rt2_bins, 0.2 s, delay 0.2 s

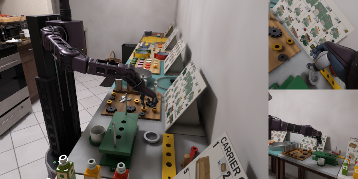R 656 -177 944, 0 0 -100, 86 50 0, 26, tips 12 20 105, 20 58 105, 5 58 105, -9 34 55, -18 33 50. Base. Camera 901 -939 1408, -35 83 -43, 92 40 2

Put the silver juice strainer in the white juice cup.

0 128 127 128 128 128 128 175 128 128 128 128 128 128 128 128 128 128 128 128 128 128 128 136 98 128
